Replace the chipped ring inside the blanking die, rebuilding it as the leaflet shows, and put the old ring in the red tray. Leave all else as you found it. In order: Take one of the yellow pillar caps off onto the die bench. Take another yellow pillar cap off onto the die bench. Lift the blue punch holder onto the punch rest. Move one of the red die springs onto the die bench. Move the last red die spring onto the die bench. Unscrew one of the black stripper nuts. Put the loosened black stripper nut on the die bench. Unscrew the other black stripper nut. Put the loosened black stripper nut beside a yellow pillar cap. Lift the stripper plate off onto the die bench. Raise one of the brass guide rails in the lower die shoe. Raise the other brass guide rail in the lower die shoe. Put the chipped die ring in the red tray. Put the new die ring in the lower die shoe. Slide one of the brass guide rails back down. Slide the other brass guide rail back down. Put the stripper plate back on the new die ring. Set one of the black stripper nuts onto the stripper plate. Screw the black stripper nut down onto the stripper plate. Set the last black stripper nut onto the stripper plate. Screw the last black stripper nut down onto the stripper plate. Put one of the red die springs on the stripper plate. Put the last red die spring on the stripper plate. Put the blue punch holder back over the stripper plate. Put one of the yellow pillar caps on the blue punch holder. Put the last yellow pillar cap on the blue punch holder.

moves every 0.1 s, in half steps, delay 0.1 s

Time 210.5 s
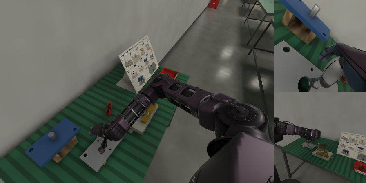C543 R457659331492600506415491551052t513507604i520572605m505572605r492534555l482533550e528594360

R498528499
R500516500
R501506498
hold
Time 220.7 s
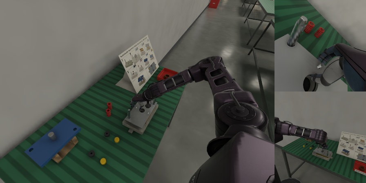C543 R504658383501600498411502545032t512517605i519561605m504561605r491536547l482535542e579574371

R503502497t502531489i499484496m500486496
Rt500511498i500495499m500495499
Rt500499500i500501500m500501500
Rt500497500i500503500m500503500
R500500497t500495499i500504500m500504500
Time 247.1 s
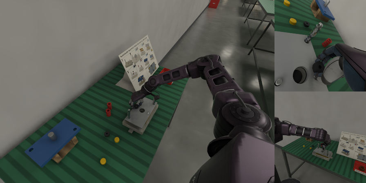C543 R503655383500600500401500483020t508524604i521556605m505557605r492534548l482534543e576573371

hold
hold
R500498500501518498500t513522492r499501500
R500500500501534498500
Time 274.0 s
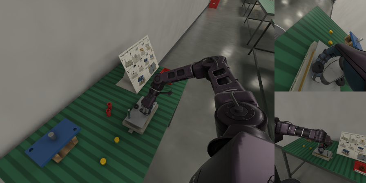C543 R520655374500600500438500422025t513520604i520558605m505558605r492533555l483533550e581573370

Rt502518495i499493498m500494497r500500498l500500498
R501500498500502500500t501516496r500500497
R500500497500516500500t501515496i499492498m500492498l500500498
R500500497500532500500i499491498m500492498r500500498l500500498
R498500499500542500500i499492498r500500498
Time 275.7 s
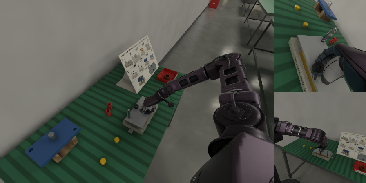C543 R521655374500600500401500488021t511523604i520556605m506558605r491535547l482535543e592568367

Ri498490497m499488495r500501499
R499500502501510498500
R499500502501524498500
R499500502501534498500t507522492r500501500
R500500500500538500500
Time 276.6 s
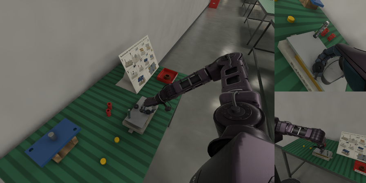C543 R521655373500600499402501522021t509523604i521556605m506558605r492536547l482535543e593567366

hold
hold
Rt512522492
hold
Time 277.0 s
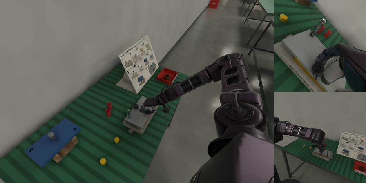C543 R521655373500600499405500530021t509523604i521556605m506558605r492536547l482535543e593568366

R500500503501510498500
R500500503501524498500
R499500504501538498500
R500500503500546500500t512522492m498486495
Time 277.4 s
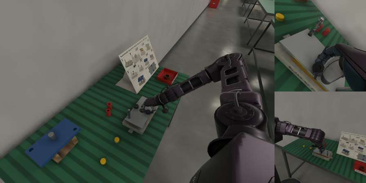C543 R521655373500600500408500539021t511523604i521556605m506558605r492536547l482535543e593568366

R498500499500546500500i497488496m499490496
R495498496500544500500
R497498495500536500500m500493497
R495498496500522500500
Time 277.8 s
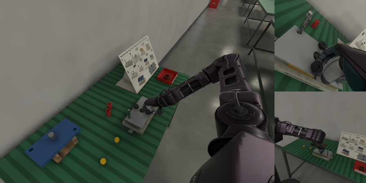C543 R521655374500600500423500564019t510523604i521557605m505555604r492536547l482535543e592569367

Rt514523491
hold
hold
R495500496500492500500t509513497i498493499m500496499
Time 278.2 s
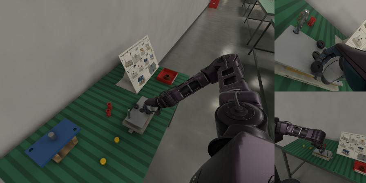C543 R521655374500600500427500568019t510523604i521557605m505555604r492536547l482535543e591569367

R495500496500482500500t501501500i500499500m500499500
R497500497500476500500t500498500i500502500m500502500
R498500496498474499500t500496500i500504500m500504500
R498500496498474499500t502490500i500510500m500510500r500500501l500500501
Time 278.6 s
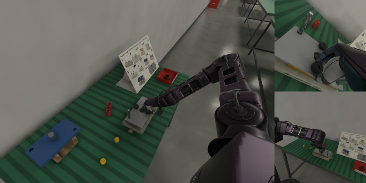C543 R521655374500600500419500559023t508521604i521558605m504556604r492536547l482535543e592569367

R498498499500476500500t503490500m500510501r500499504l500499503
Rt503494500i500505500m501506501r500497504l501497504
Ri499501500r500499504l500499503
Rr500501503
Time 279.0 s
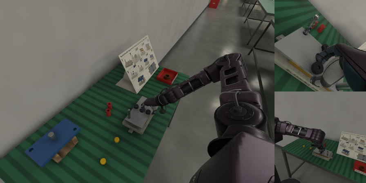C543 R521655374500600500412500548041t512512604i521567605m505566605r492534551l482533546e593568366

Rm500501500r500500503l500500501
Rr500500502l500500501
Rl500500501
Rr500500501l500500501
R498488499m500499500l501499502
R497466497r500499501l501499502
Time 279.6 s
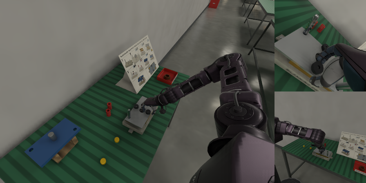C543 R521655374500600500412500548042t512512604i520567605m505567605r492535554l481534548e593568366

R483446499
R459440500
R432444501
R409452504
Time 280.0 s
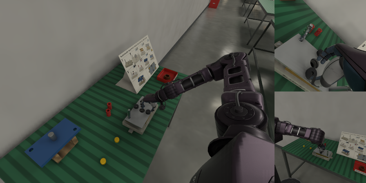C543 R517646374500600500412500548041t512512604i520567605m505566605r492534555l482533550e595566366

R398456505
R395458505
R395462505
R398472505e412512519
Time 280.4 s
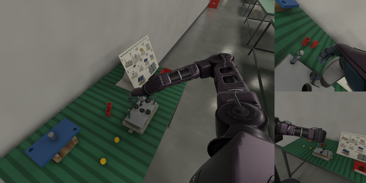C543 R499638375500600499412501548041t512512604i520567605m505566605r492534555l482533550e583570370

R404498504e407518512
R407528504e407524507
R409556504
R409566504
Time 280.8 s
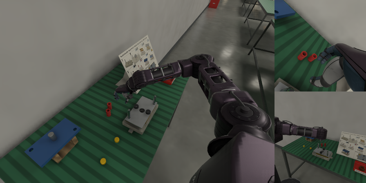C543 R480637377501600499412501548041t512512604i520567605m505566605r492534555l482533550e565574373

R418562503
R432554501
R456536500
R480518499
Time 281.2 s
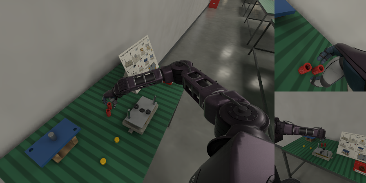C543 R463648378501600499412501548041t512512604i520567605m505566605r492534555l482533550e548582370

hold
hold
hold
hold
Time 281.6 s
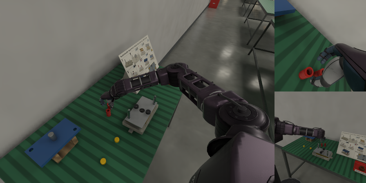C543 R461651378500600499412500548041t512512604i520567605m505566605r492534555l482533550e545583369

hold
R503500497
hold
R503498497
hold
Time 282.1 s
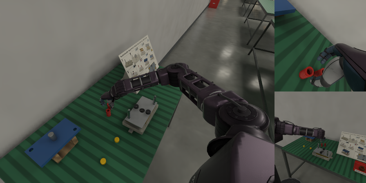C543 R461651378500600500412500548041t512512604i520567605m505566605r492534555l482533550e545583369

hold
hold
R500524497
R499550494
R499560494
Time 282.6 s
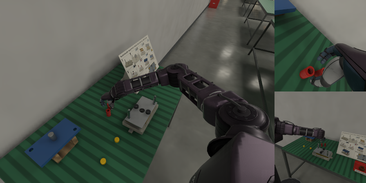C543 R461654377500600499412500548041t512512604i520567605m505566605r492534555l482533550e545584369

R500550497
R501530498
hold
hold
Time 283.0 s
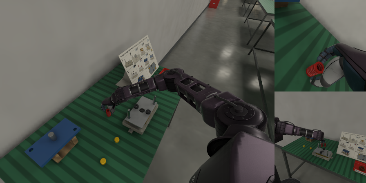C543 R461662377500600499412501548041t512512604i520567605m505566605r492534555l482533550e543589367

R500498497t500506500i500494500m500494500
Rt500512500i500488500m500488500
Rt500512500i500488500m500488500
Rt500509500i500495500m500495500
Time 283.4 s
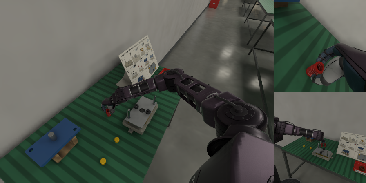C543 R461662377500600499412500548026t512520604i520558605m505558605r492534555l482533550e542589367

Rt500499500
Rt501504499i500497499m500497499
Rt501510497i499494498m500494497r500500498l500500498
Rt502514496i499493498m500493497
Rr500500497l501500498
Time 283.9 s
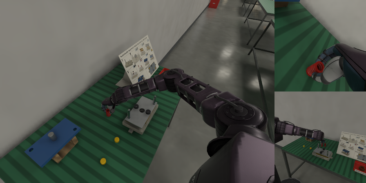C543 R461662377500600500412500548020t512522604i520555605m505555605r492534554l482533549e542589367

Rt501514496i499492498m499493498l501501498
Rr500500498
Rr500500498l500500498
Rr500500498l500500498
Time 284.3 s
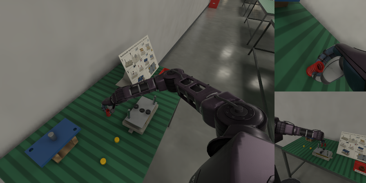C543 R461662377500600500412500548019t513523604i520555605m505554605r492534551l483533546e542589367

hold
R505484497r500500498l500501498
R512458494e518474512
R529432487e538458520
R546416478500498500500r500501499l500501499
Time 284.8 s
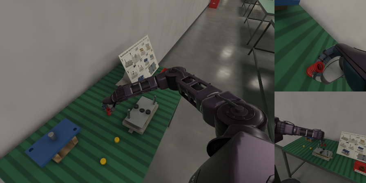C543 R462657377500600500412500548019t513522604i520555605m505554605r492534549l482534544e544587368

R561408472
R567404472
R567406472
R565406471t500514496r499501499
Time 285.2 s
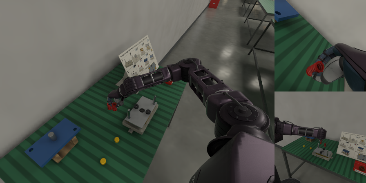C543 R474640372500600500412500547019t513522604i520555605m505554605r492535548l482535543e557578372

R568416470
R575430468
R569466469
R553506476
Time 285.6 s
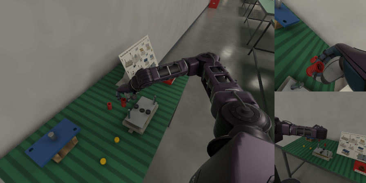C543 R487625367499600500412500547019t512523604i520555605m505554605r491535547l482535543e572571372

R530528486
R511522493
hold
hold
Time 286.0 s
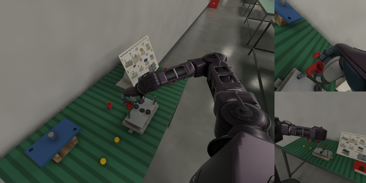C543 R493628365500600500412500547019t512523604i520555605m505554605r491535547l482535543e578571371

hold
R501506498
R503514497
R501522496
R500522497
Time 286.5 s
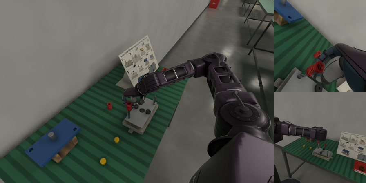C543 R493630365500600499412500547019t512523604i520555605m505554605r491535547l482535543e578571371

R500520497
R500516497
hold
R498504499
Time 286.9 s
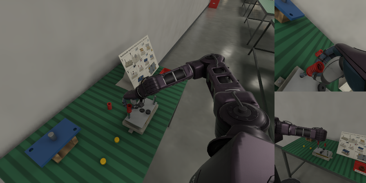C543 R493634364500600499412500547019t512522604i520555605m505554605r491535547l482535543e577572371

hold
hold
hold
R497502500
hold
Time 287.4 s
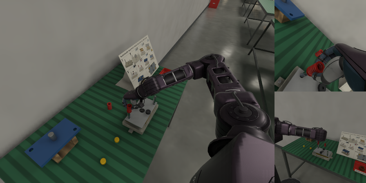C543 R493634364500600500412500547019t512522604i520554605m505554605r491535547l482535543e577572371

R496502499
R497502497
R498502496
R502500494
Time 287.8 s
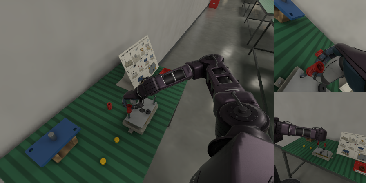C543 R493634364500600499412500547019t512522604i520555605m505554605r491535547l482535543e576572371

R504498495
R504498498
R504498501
R503498503
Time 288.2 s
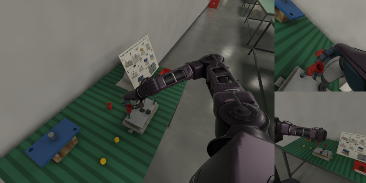C543 R493634364500600500412500547019t512522604i520555605m504554605r491535547l482535543e577572371

R499498502
R497498500
R496498499
R497498497
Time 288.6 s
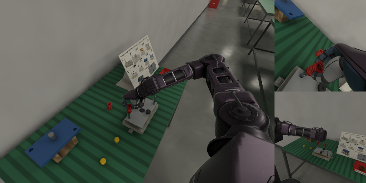C543 R493634365500600499412500547019t512522604i520555605m504554605r491535547l482535543e577572371

R498498496
R501500496
hold
R501502496
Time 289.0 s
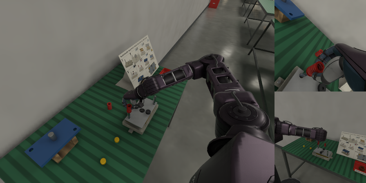C543 R493634365500600500412500547019t512522604i520555605m504554605r491535547l482535543e577572371

hold
hold
hold
R500520497
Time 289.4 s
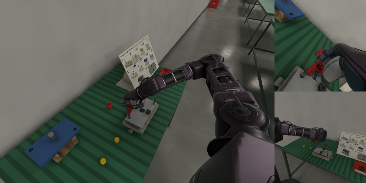C543 R493635364500600500412500547019t512522604i520555605m504554605r491535547l482535543e577572371

R501540498
R501558498
R501560498
R500550497
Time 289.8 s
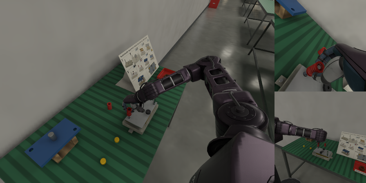C543 R493643365500600499412500547019t512522604i520555605m504554605r491535547l482535543e575574371

R500536497e489508501
R500518497e492502501
R500506497e497500500
Re500500500
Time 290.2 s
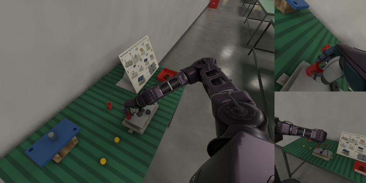C543 R493649364500600499412500547019t512522604i520555605m504554605r491535547l482535543e573577372

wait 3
Rt501507499i499496499m501496499
Rt500499500i500499500m500499500
Rt500498500i500502500m500502500
Rt500496500i500504500m499504500
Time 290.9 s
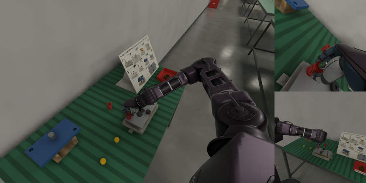C543 R493649364500600500412500547021t512521604i520555605m505555606r491535547l482535543e573577372

Rt500491500i500511500m500512500r500500501l500500501
R501500498t501493500r500498503l501498502
Ri500506500m501507500r500499505l500498504
Rr500499503l500499503
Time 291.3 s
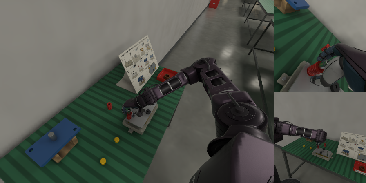C543 R493649364500600499412500547039t512513604i520566605m505566606r491534549l482534544e573577372

Rr500500502
Rr500500502l500500501
Rm500499500l500500501
Rr500500502l500500501
Rr500500502l501500501
Rl501500501
Rl500500501
Rr500500501l500500501
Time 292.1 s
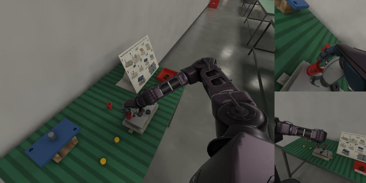C543 R493649364500600499412500547040t512513604i520566605m505566606r491534555l482533549e573577372

Rl500500501
R498498499
hold
hold
R498500499
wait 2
R500474497
R500448497
R500430497
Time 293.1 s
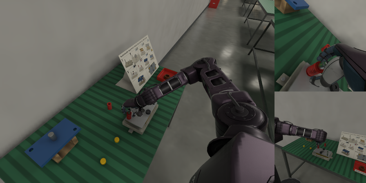C543 R493648365500600499412500547040t512513604i520566605m505566606r491534556l482533549e573576372

R496428502
R472436519
R448448538
R434476549
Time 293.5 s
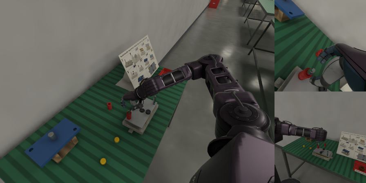C543 R491635366500600500412500547040t512513604i520566605m505566606r491534556l482533549e575572372

R433506551
R430536554e431518503
R429556556e423522499
R424568559
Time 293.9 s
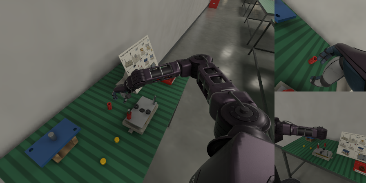C543 R478634376501600499412501547040t512513604i520566605m505566606r491534556l482533549e564574373

R425570557
R436562551
R450548539
R472528521
